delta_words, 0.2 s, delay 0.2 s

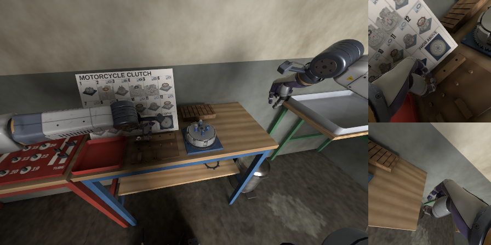R 368 286 453, 0 100 0, 3 0 100, 10, tips 15 29 124, 15 64 125, 6 44 74, -10 40 66, -21 39 60. L -161 428 408, 0 100 0, -1 0 -100, 11, tips 15 -28 124, 15 -66 126, 7 -43 74, -10 -40 66, -21 -39 60. Base. Camera 1309, 0 65 76, 100 0 0

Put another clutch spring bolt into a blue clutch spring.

R close 1t500500500i500500500m500500500r500500500l500500500 L down 2 tipaway 0 close 4t500495500i501506500m500500500r500500500l500500500 B500500500
